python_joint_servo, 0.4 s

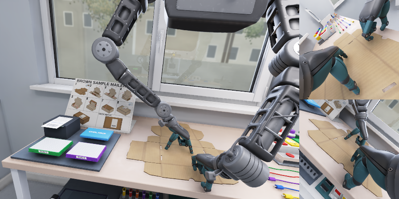R joints -38 5 -77 38 -106 -69 139, -187 -34 827, 14 4 -99, 96 26 14, 30, tips 16 16 107, 16 78 107, 6 44 74, -10 40 66. L joints -15 31 -78 87 0 -18 -16, -32 22 831, 1 0 -100, 3 100 0, 75, tips 15 14 122, 16 -108 123, 6 -44 75, -10 -40 66. Torso joints 666. Base. Camera -611 145 1230, 96 7 -27, 10 -99 9
right.servo_j([-0.662, 0.084, -1.338, 0.661, -1.848, -1.213, 2.427])
right.gripper.move(0.030)
right.move_thumb(0.016, 0.016, 0.107)
right.move_index(0.016, 0.078, 0.107)
right.move_middle(0.006, 0.044, 0.074)
right.move_ring(-0.010, 0.040, 0.066)
left.servo_j([-0.269, 0.548, -1.355, 1.526, 0.002, -0.307, -0.272])
left.gripper.move(0.075)
left.move_thumb(0.015, 0.014, 0.122)
left.move_index(0.016, -0.108, 0.123)
left.move_middle(0.006, -0.044, 0.075)
left.move_ring(-0.010, -0.040, 0.066)
torso.move(0.666)
base.move(0.000, 0.000, 0.000)

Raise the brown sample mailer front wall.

right.servo_j([-0.662, 0.091, -1.337, 0.669, -1.846, -1.209, 2.425])
right.move_index(0.016, 0.078, 0.108)
left.servo_j([-0.248, 0.527, -1.385, 1.454, 0.021, -0.268, -0.283])
left.gripper.move(0.060)
left.move_thumb(0.021, -0.017, 0.128)
left.move_index(0.022, -0.091, 0.128)
torso.move(0.665)
